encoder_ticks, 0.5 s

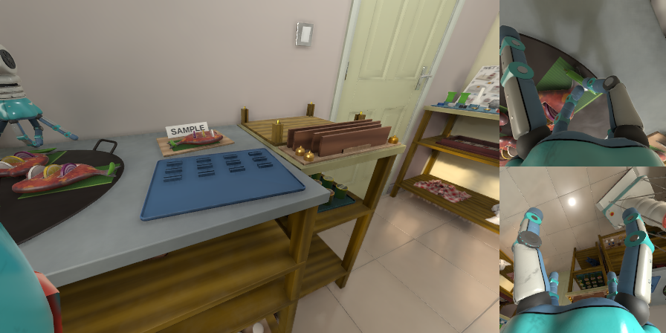R joints 66 98 -28 123 121 -110 -38, 301 -378 313, 0 0 -100, 0 100 0, 126, tips 0 -73 123, 72 0 123, 0 72 123, -72 0 123. L joints -5 98 -46 39 -40 65 -5, 138 862 37, 2 4 -100, 47 88 4, 1, tips 0 9 120, 92 0 112, 0 -6 119, -91 0 113. Torso joints 420. Base. Head 40 27. Camera 147 59 222, 68 57 -45, 64 -77 0
2800,3164,1735,3447,3429,798,1611,126,0,-73,123,72,0,123,0,72,123,-72,0,123,1989,3166,1524,2490,1595,2789,1996,1,0,9,120,92,0,112,0,-6,119,-91,0,113,420,0,0,2048,2503,2355

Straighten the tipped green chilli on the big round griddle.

2800,3164,1735,3447,3429,798,1611,126,0,-73,123,72,0,123,0,72,123,-72,0,123,2035,3135,1519,2436,1557,2836,1987,13,0,14,123,96,0,108,0,-13,123,-96,0,109,420,0,0,2048,2503,2355
